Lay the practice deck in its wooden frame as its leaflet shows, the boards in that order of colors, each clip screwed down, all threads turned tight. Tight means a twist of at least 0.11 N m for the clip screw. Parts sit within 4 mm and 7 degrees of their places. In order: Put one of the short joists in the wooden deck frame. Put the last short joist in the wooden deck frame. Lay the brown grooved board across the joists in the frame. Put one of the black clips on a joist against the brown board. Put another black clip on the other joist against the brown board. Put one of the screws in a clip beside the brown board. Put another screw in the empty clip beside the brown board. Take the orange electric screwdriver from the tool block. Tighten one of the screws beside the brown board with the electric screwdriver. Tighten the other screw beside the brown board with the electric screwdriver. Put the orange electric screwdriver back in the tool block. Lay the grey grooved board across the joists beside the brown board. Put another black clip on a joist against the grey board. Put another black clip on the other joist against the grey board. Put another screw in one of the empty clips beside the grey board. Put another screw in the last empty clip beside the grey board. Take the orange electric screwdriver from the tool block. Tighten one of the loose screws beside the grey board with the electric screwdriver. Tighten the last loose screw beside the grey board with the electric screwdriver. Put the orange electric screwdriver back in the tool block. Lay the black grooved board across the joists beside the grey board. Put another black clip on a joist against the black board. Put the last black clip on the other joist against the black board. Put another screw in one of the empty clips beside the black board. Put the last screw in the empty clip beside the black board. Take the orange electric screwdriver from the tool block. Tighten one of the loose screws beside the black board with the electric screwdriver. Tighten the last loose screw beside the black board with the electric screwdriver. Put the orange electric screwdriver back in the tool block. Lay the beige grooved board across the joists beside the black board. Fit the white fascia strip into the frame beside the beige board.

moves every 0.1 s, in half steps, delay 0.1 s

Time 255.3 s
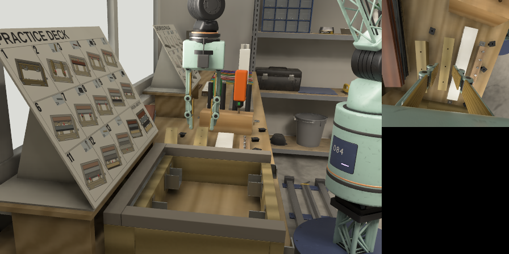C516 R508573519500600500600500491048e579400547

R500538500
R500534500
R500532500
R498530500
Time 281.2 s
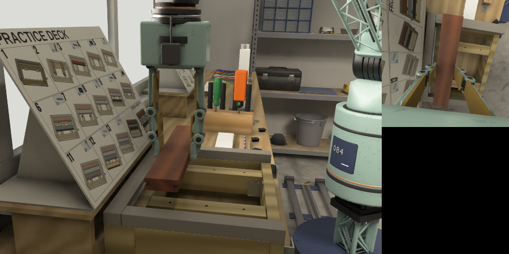C516 R490562421502600502599499485056e571436494

R500520500
R501512502
R500504502
hold
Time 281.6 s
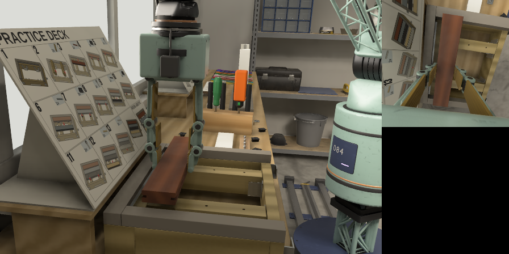C516 R490565421500600500599500485056e571436494

hold
hold
R500504500500502500500
R500510502
R500516502
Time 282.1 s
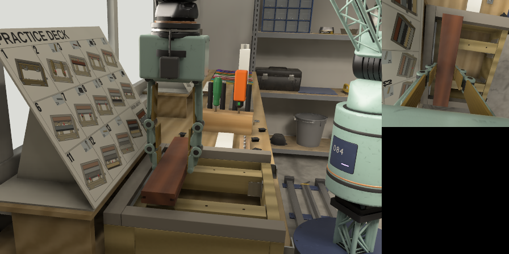C516 R490566421500600500599500484056e570436494

R500520500
R498522500
R500522500
R500516500
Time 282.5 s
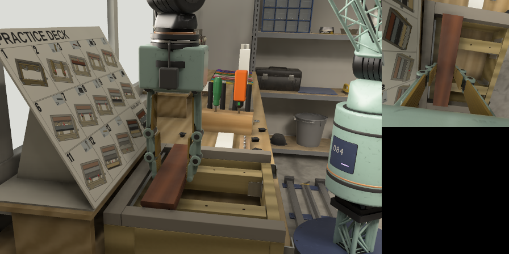C516 R489572421501600500599500484056e569439493

R500512500500500502510
R500504500500500500508
hold
hold
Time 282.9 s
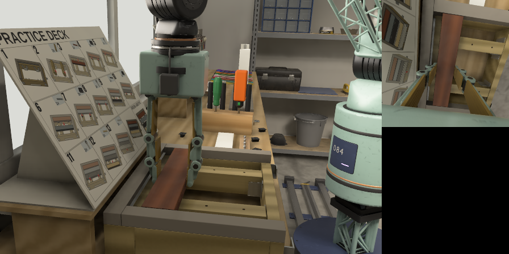C516 R489573421500600500599500484064e569439493

R500498500500500502500
R500496502501500506500
R503492503502500511500
R507484506504502519500
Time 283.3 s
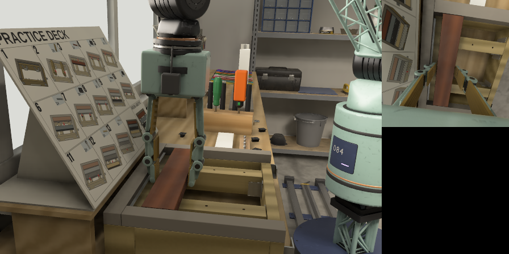C516 R490572421496600500599504484065e571436493

R506480508504502526500
R500478508505500524500
R492486506504500517500
R485494505502500509500
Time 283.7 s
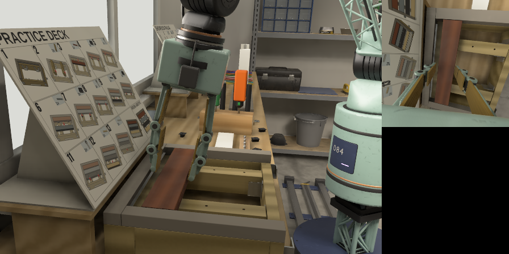C516 R489568423480598503597520484065e579428493

R479498503
R474500504
R479500503
R485500503
